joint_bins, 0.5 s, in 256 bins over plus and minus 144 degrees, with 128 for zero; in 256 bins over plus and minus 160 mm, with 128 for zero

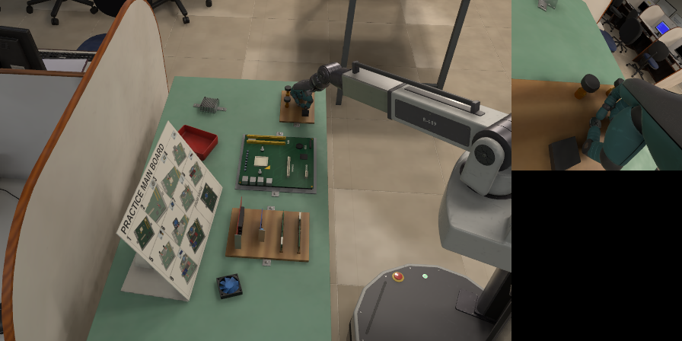R joints 29 76 190 6 -39 -9, 730 -341 5, 1 0 -100, 92 -39 1, 0, tips 18 33 104, 19 61 104, 6 33 79, -8 29 72, -17 31 63. Torso joints 688. Base. Camera 185 1138 1228, 31 -63 -71, -90 -44 0

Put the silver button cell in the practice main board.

128 129 126 128 127 128 2 128 128 128 128 128 128 128 127 125 128 128 126 128 128 126 128 128 128 128
